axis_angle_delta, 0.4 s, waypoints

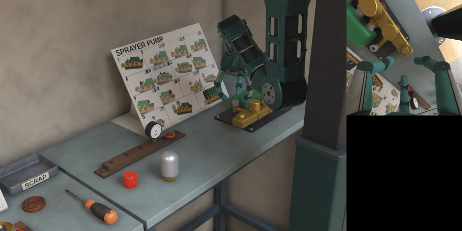R 313 -127 128, 0 -1 -100, -45 89 -1, 52, tips 0 -35 153, 29 17 152, -30 17 152. Base. Camera -556 896 707, 68 -59 -44, -67 -74 -3

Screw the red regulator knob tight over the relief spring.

position: -0.1 14.7 -0.1; rotation: 0.03 0.01 1.00 20.2; thumb: 0.0 0.0 0.0; index: 0.0 0.0 0.0; middle: 0.0 0.0 0.0
base: 0.0 0.0 0.0
